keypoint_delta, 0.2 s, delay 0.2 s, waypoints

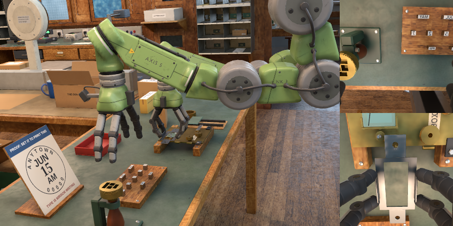R -30 450 1206, 0 100 1, 94 0 -33, 44, tips 19 -30 146, 18 30 146, -18 30 146, -18 -30 146. L -146 350 879, 0 100 0, 33 0 94, 126, tips 18 74 147, 18 -74 147, -18 -74 147, -18 74 147. Base. Camera 535, -2 30 95, 100 7 0

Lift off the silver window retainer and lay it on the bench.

R495545465516501492487500502t500512497i500482495m500482495r500518495 L500500500499500500499500500 B500500500
